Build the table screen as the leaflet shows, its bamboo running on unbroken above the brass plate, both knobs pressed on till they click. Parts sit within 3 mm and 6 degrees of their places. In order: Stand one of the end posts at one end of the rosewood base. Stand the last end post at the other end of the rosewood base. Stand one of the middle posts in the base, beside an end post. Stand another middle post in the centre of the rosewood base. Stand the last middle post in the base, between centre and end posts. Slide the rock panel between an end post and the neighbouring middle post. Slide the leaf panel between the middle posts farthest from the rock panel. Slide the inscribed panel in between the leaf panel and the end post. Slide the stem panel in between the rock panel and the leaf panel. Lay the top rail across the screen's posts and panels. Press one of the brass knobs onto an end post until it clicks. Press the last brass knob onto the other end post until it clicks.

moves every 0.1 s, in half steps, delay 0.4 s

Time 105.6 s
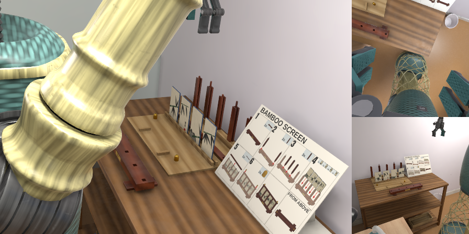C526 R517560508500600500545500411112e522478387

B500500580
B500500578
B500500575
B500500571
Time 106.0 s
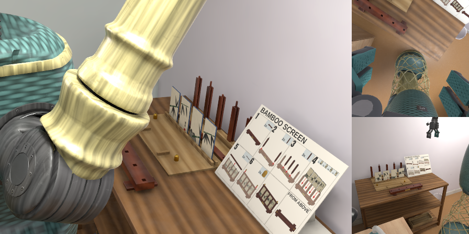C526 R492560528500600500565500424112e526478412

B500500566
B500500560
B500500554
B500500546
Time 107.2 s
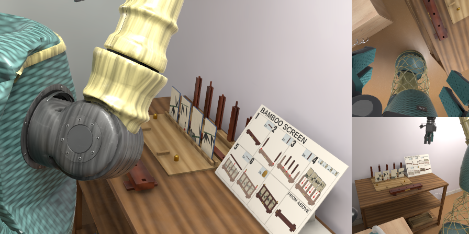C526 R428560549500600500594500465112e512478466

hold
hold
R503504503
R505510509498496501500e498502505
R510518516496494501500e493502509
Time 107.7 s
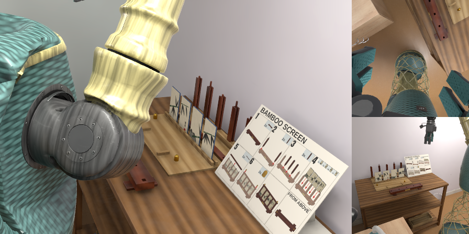C526 R428560549500600500594500465112e512478466

R514526523494492502500e491504511
R519534531495490504500e489506517
R525542536495488504500e488506521
R533550539493486505500e487508524
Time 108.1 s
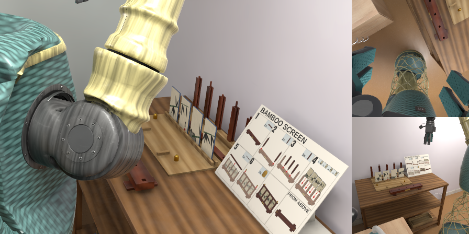C526 R429561550500600499594500467112e512479467

R539556546494484506500e483510525
R544558548496482506500e481510526
R551560550498480505500e480510528
R558564552498480505500e477512531
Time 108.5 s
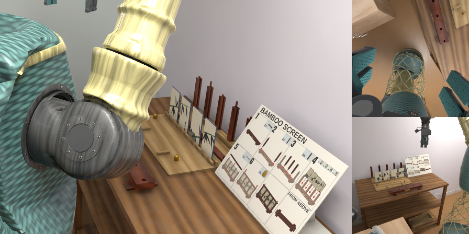C526 R434570557497600494597501475112e510480471

R565566554498480507500e477514531
R571566554502480506500e476514529
R575564552503480503500e474514530
R580560548505480502500e474514530
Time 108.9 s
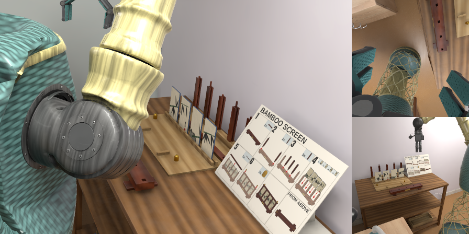C526 R445583568494599490599505489112e506482477

R583556545507478502500e473514526
R587552544508478499500e473514526
R586546540508480497500e475514526
R585540536509480497500e476512523
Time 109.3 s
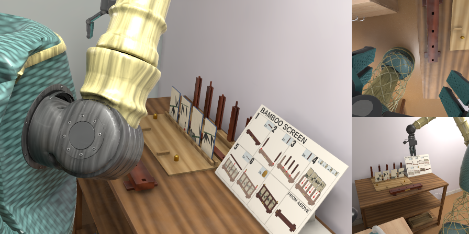C526 R461597580491599488599509505112e502486484

R581534531509480495500e476512521
R577526526509482495500e477512519
R570520524508484493500e478510516
R562516519506486494500e482508515
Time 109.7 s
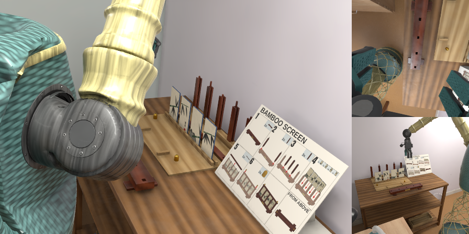C526 R478607588492599491598510519112e497490490

R552512516506488494500e483508512
R543508513504490494500e486506509
R530504508505494496500e489504506
R521504505503496497500e492502503
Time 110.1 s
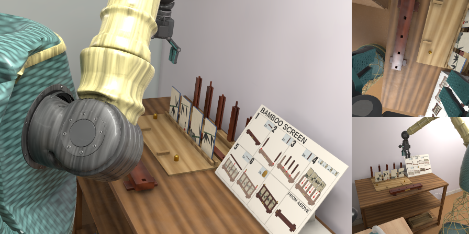C526 R497614595496600497594505535112e493493495

R509502501e494502502
hold
hold
hold
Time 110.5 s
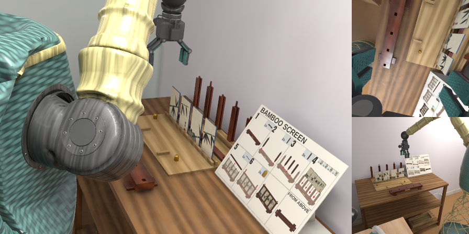C526 R505616598499600500591501541112e491494497

hold
hold
hold
R498500501
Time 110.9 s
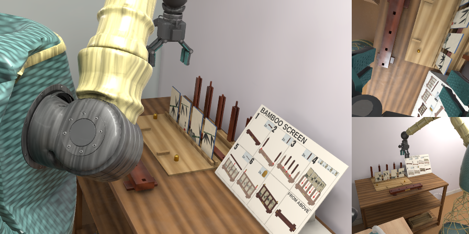C526 R506616598500600500591500541112e491494497

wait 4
B500500501
R501500497 B500500502
R503500497 B500500503
R505498496 B500500503
R506498498 B500500504
R508500497500502500500 B500500505
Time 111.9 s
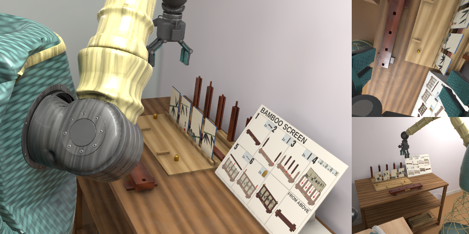C526 R506616598500600500591500541112e490495498

R509500495 B500500506
R511500494500502500500 B500500506
R514498493 B500500507
R518498492500502500500 B500500508
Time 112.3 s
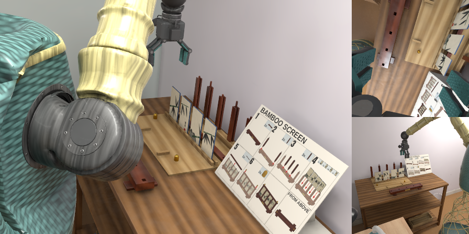C526 R505616598500600500591500542112e490494498

R518498492500504500500 B500500509
R520500491 B500500510
R521500488500504500500 B500500510
R525500487500504500500 B500500511
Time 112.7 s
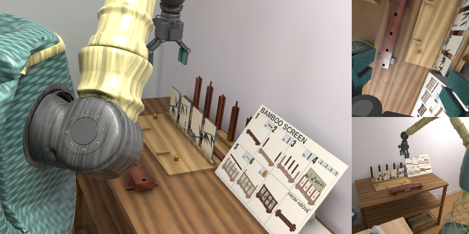C526 R504616599500600500590500543112e490494498

R527498486500504500500 B500500512
R528498488500504500500 B500500512
R531500487499506498500 B500500513
R533500484499506498500 B500500514
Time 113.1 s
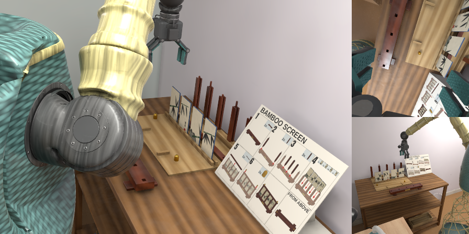C526 R503616599500600500590500543112e490493499

R532500483500504500500 B500500514
R536500481500504500500 B500500515
R538500482500506500500 B500500516
R538498482500506500500 B500500516
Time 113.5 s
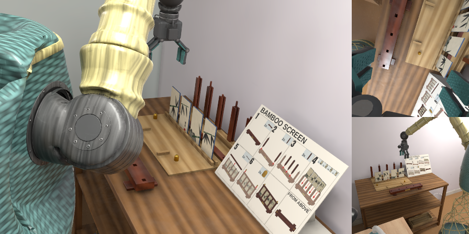C526 R503616600500600500590500543112e490492500

R540498480500506500500 B500500516
R542500479500508500500 B500500517
R543500479499508498500 B500500518
R546498480499506498500 B500500519
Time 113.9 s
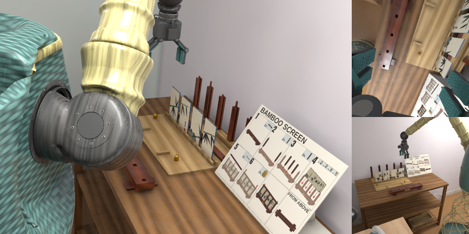C526 R502616600500600500590500543112e490491501

R546498480500506500500 B500500519
R547500477500508500500 B500500520
R550500474500508500500 B500500520
R551500476500508500500 B500500521
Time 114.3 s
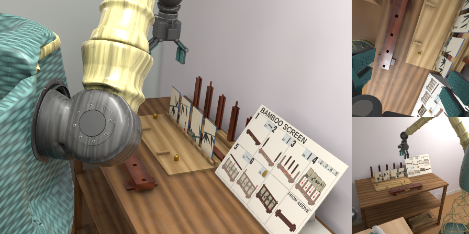C526 R502616600500600500590500543112e490489502

R553500475500508500500 B500500521
R553498475499508498500e514492487 B500500521
R554498473499510498500e514492487 B500500522
R554500473500510500500e521492486 B500500522
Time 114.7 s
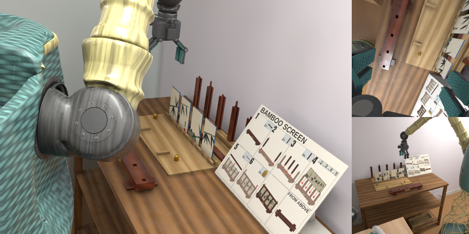C526 R502616600500600500590500544112e490487503

R556500472500508500500e524492485 B500500523
R559498473500508500500e526492483 B500500523
R560498473499510498500e526494483 B500500523
R560500471499510498500e528494484 B500500524
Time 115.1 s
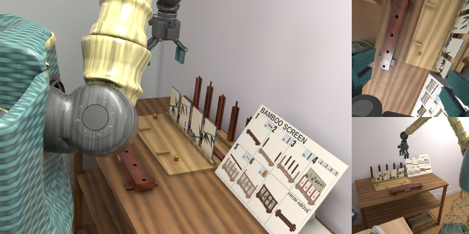C526 R502616600500600500590500544112e489486505

R560500471500510500500e528492484 B500500524
R560498471500510500500e526492483 B500500524
R564498470499510498500 B500500524
R564500470499510498500 B500500525
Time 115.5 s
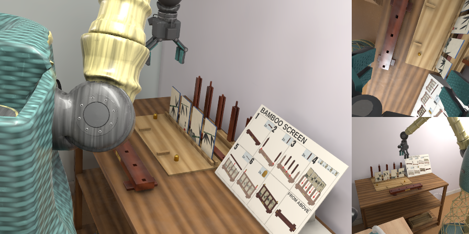C526 R502616600500600500590500544112e489484506

R564500470500510500500 B500500525
R564500470500510500500 B500500525
R565498469499510498500 B500500525
R565498469499510498500 B500500525
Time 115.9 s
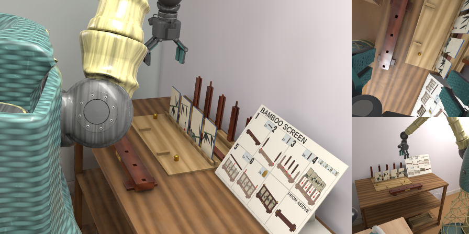C526 R502616600500600500590500544112e489482507

R563498468500510500500 B500500525
R565500467500510500500 B500500525
R565500469499510498500 B500500525
R565498469499510498500 B500500525
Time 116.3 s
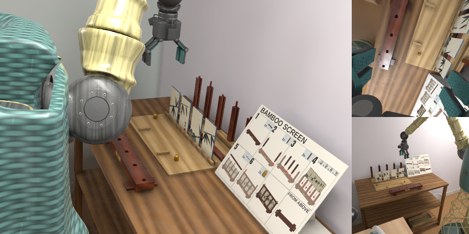C526 R502616600500600500590500544112e488481509

R564498470500510500500 B500500525
R565498467500512500500 B500500525
R567500466499512498500 B500500525
R565500467499510498500 B500500525
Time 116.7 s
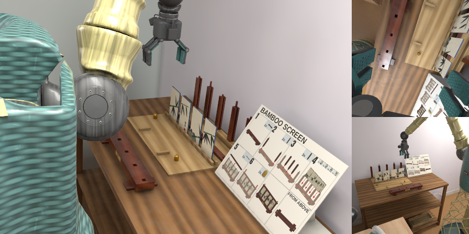C526 R503616600500600500590500543112e488479510

R564498470500510500500 B500500525
R564498470500510500500 B500500525
R565500469499510498500 B500500524
R564500470499510498500 B500500524
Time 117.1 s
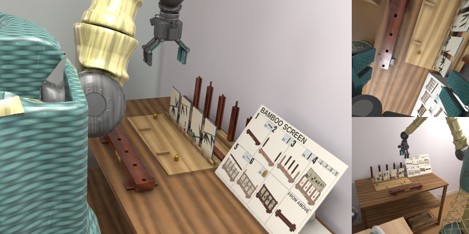C526 R503616599500600500590500543112e488478510

R561500468497510499500 B500500524
R563498468500510500500 B500500524
R563498468500510500500 B500500523
R561498468499510498500 B500500523
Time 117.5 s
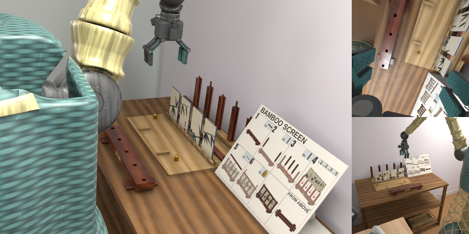C526 R504616599500600501591500543112e488477511

R560498471499510498500 B500500523
R557500470499510498500 B500500522
R559500469500508500500e514498487 B500500522
R559500469500508500500e505498490 B500500522
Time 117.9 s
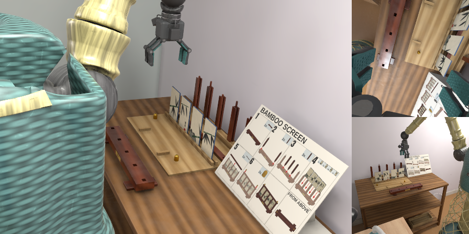C526 R505616599499600500591500542112e487477512

R556500472499510498500e500496494 B500500521
R554498473499510498500e498496494 B500500521
R554498473500508500500e498498494 B500500520
R554500473500508500500e499498496 B500500519
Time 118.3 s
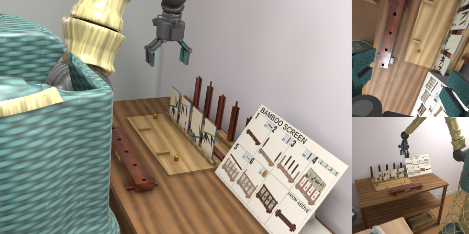C526 R506616598499600500591500542112e485476513

R554500473499508498500e499498496 B500500519
R550498474499508498500e499498496 B500500519
R547498475500508500500e497498497 B500500518
R546498474500508500500e499498498 B500500518
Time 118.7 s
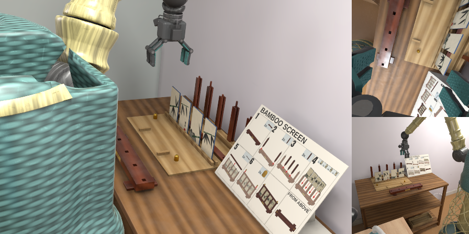C526 R506616598499600500591500542112e479475515

R546500474499508498500e501500497 B500500517
R545500476499508498500e502500499 B500500516
R545498478500508500500e502500499 B500500516
R542498479500506500500e502500499 B500500516
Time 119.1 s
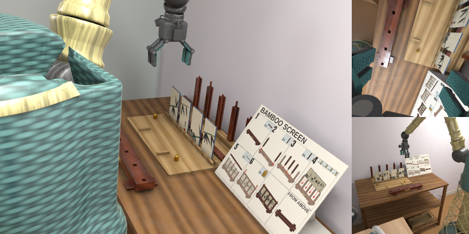C526 R507616598499600500591500541112e474475517

R539500478499506498500e502500499 B500500515
R539498478499506498500e502500499 B500500513
R539498478500506500500e504500499 B500500513
R538500481500506500500e504500501 B500500513
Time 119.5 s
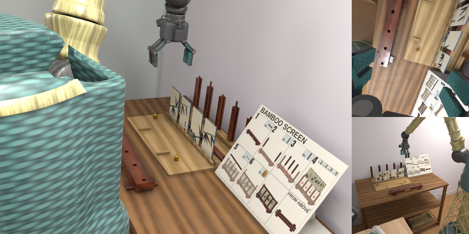C526 R508616597499600500592500540112e470475519

R532500483500506500500e503502501 B500500512
R530498483499506498500e503502501 B500500511
R530498483499504498500e503500501 B500500510
R528498484500504500500e503500501 B500500509
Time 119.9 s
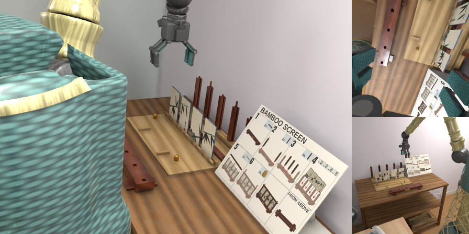C526 R509616596500600500592500540112e466475521

R526500485500504500500e503502501 B500500509
R523500488500504500500e504502501 B500500508
R521500488500504500500e503500501 B500500507
R521498486499504498500 B500500506
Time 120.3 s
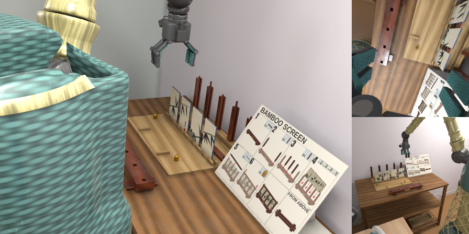C526 R510616596500600500592500540112e464475522

R517500488 B500500506
R516500490500502500500 B500500505
R514498493 B500500504
R514498493500502500500 B500500503
